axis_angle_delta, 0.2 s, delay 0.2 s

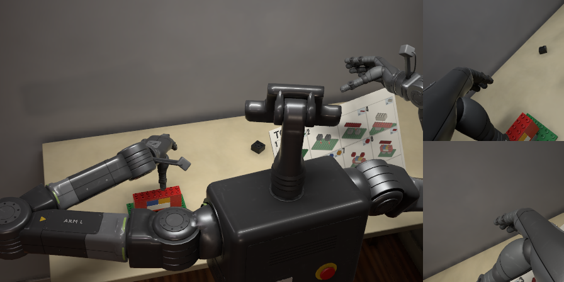R 370 -335 384, 51 74 -43, 82 -57 -1, 96, tips 15 -12 123, 21 106 124, 4 106 125, -13 107 122, -28 104 102. L 387 137 186, 19 -21 -96, -84 46 -27, 96, tips 15 12 123, 21 -106 124, 4 -106 126, -13 -107 122, -28 -104 102. Base. Camera -701 433 1297, 69 -26 -67, -33 -94 3

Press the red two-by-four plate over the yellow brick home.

done
